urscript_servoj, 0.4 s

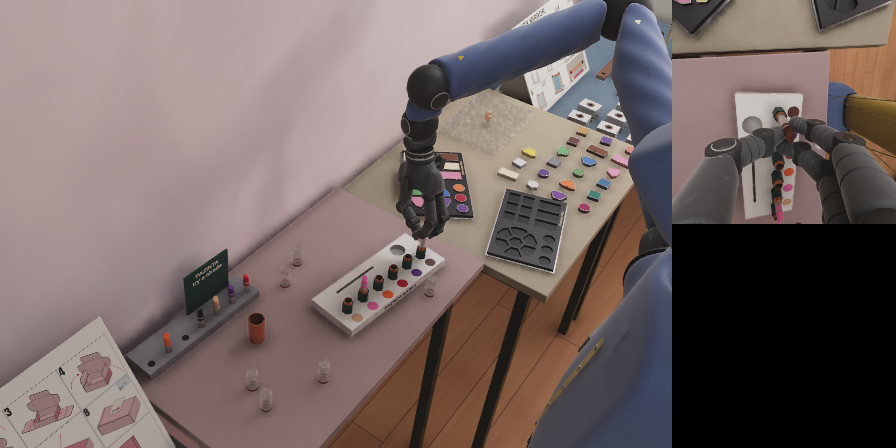R joints 122 55 -127 120 -74 23 -17, 595 -342 104, -19 9 -98, -96 20 20, 0, tips 0 -10 176, 15 15 179, -15 0 174. Torso joints 622. Camera 105 819 1211, 39 -64 -66, -83 -56 4
servoj([2.1326, 0.9572, -2.2098, 2.0959, -1.2915, 0.3944, -0.3014])
rq_move(255)
set_thumb([0.000, -0.010, 0.176])
set_index([0.015, 0.015, 0.179])
set_middle([-0.015, 0.000, 0.174])
set_torso([0.622])

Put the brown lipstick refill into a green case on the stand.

servoj([2.1239, 0.9575, -2.2105, 2.0949, -1.2861, 0.3860, -0.3014])
set_thumb([0.000, 0.011, 0.164])
set_index([0.015, -0.012, 0.166])
set_middle([-0.015, -0.008, 0.169])
